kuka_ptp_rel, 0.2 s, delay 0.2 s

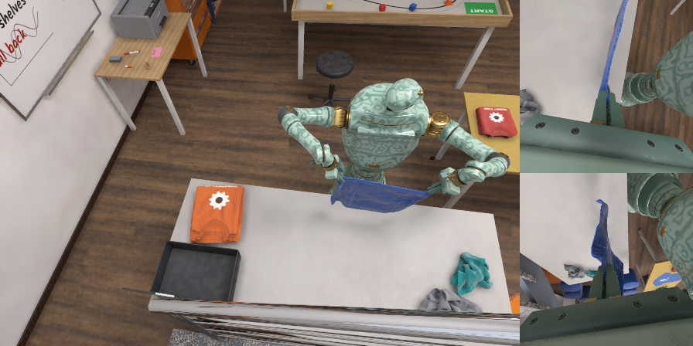R joints 148 55 -122 105 -65 88 107, 431 -201 421, 2 49 -87, -100 3 0, 3. L joints 98 50 -58 102 157 -120 10, 442 183 418, -2 -50 -87, -100 2 1, 3. Torso joints 341. Base. Camera 1250 -324 1766, -51 -16 -85, -16 98 -9

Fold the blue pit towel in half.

R: PTP_REL {A1 0.08, A2 0.05, A3 0.02, A4 0.12, A5 -0.01, A6 -0.01, A7 0.10}
R: GRIP(0.5)
L: PTP_REL {A1 0.02, A2 0.08, A3 0.03, A4 0.13, A5 0.03, A6 0.03, A7 0.04}
L: GRIP(5.6)
SET_base({forward 0.1, left -46.5, turn_left -0.19})
